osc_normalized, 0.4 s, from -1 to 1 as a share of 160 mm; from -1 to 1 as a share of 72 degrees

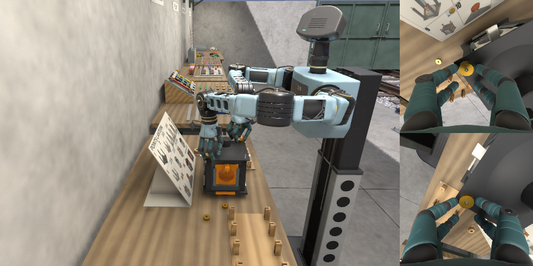R 347 -29 195, 4 -7 -100, 82 57 0, 28, tips 18 -22 131, 19 22 131, -19 23 131, -19 -22 131. L 470 142 196, -7 4 -100, -50 -86 0, 29, tips 18 23 131, 19 -22 131, -19 -22 131, -19 22 131. Base. Camera 492 1059 676, 2 -92 -39, -100 -2 0

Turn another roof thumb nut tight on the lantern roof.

[0.035, 0.056, -0.004, 0.004, -0.003, 0.449, 0.49, 0.000, 0.000, 0.000, 0.000, 0.000, 0.000, 0.000, 0.000, 0.000, 0.000, 0.000, 0.000, -0.006, -0.066, -0.005, -0.001, 0.000, 0.442, 0.49, 0.000, 0.000, 0.000, 0.000, 0.000, 0.000, 0.000, 0.000, 0.000, 0.000, 0.000, 0.000, 0.000, 0.000, 0.000]
